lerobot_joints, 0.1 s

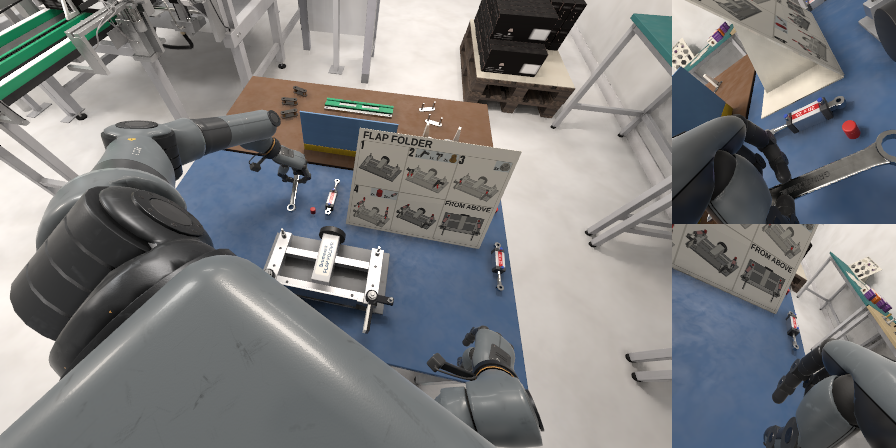R joints -33 28 -43 134 -30 -66 51, 322 -143 128, 0 -1 -100, 100 -8 0, 12, tips 17 27 124, 25 66 125, 6 44 74, -13 40 67. L joints 26 67 -47 60 124 -48 -79, 516 499 56, 0 0 -100, -68 73 0, 5, tips 17 -29 108, 25 -56 109, 6 -45 66, -13 -42 59. Torso joints 854. Base. Head 36 58. Camera 106 41 744, 43 31 -85, 59 -81 0
{"right_j1.pos": -32.6, "right_j2.pos": 28.3, "right_j3.pos": -43.0, "right_j4.pos": 133.7, "right_j5.pos": -29.8, "right_j6.pos": -65.7, "right_j7.pos": 51.0, "right_grip.pos": 12, "right_thumb_x.pos": 16.8, "right_thumb_y.pos": 26.7, "right_thumb_z.pos": 123.5, "right_index_x.pos": 25.2, "right_index_y.pos": 66.2, "right_index_z.pos": 125.1, "right_middle_x.pos": 5.6, "right_middle_y.pos": 43.9, "right_middle_z.pos": 74.5, "right_ring_x.pos": -13.1, "right_ring_y.pos": 40.3, "right_ring_z.pos": 66.6, "left_j1.pos": 25.9, "left_j2.pos": 67.1, "left_j3.pos": -46.9, "left_j4.pos": 59.6, "left_j5.pos": 123.9, "left_j6.pos": -47.7, "left_j7.pos": -79.1, "left_grip.pos": 5, "left_thumb_x.pos": 17.2, "left_thumb_y.pos": -29.0, "left_thumb_z.pos": 108.3, "left_index_x.pos": 24.7, "left_index_y.pos": -55.9, "left_index_z.pos": 109.1, "left_middle_x.pos": 5.6, "left_middle_y.pos": -44.6, "left_middle_z.pos": 66.5, "left_ring_x.pos": -13.4, "left_ring_y.pos": -42.0, "left_ring_z.pos": 58.9, "t1.pos": 853.9, "forward.pos": 0.0, "left.pos": 0.0, "turn_left.pos": 0.0, "pan.pos": 35.9, "tilt.pos": 58.0}

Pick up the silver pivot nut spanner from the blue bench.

{"right_j1.pos": -32.6, "right_j2.pos": 28.4, "right_j3.pos": -43.0, "right_j4.pos": 133.6, "right_j5.pos": -29.8, "right_j6.pos": -65.6, "right_j7.pos": 51.1, "right_grip.pos": 12, "right_thumb_x.pos": 16.9, "right_thumb_y.pos": 26.8, "right_thumb_z.pos": 123.5, "right_index_x.pos": 25.3, "right_index_y.pos": 66.3, "right_index_z.pos": 124.5, "right_middle_x.pos": 5.6, "right_middle_y.pos": 43.8, "right_middle_z.pos": 73.9, "right_ring_x.pos": -13.3, "right_ring_y.pos": 39.9, "right_ring_z.pos": 66.0, "left_j1.pos": 24.7, "left_j2.pos": 73.8, "left_j3.pos": -46.0, "left_j4.pos": 69.2, "left_j5.pos": 125.3, "left_j6.pos": -50.1, "left_j7.pos": -78.8, "left_grip.pos": 0, "left_thumb_x.pos": 17.8, "left_thumb_y.pos": -32.2, "left_thumb_z.pos": 106.4, "left_index_x.pos": 24.8, "left_index_y.pos": -52.1, "left_index_z.pos": 107.3, "left_middle_x.pos": 5.6, "left_middle_y.pos": -44.1, "left_middle_z.pos": 66.8, "left_ring_x.pos": -13.2, "left_ring_y.pos": -41.3, "left_ring_z.pos": 58.6, "t1.pos": 854.6, "forward.pos": 0.0, "left.pos": 0.0, "turn_left.pos": 0.0, "pan.pos": 35.8, "tilt.pos": 58.0}
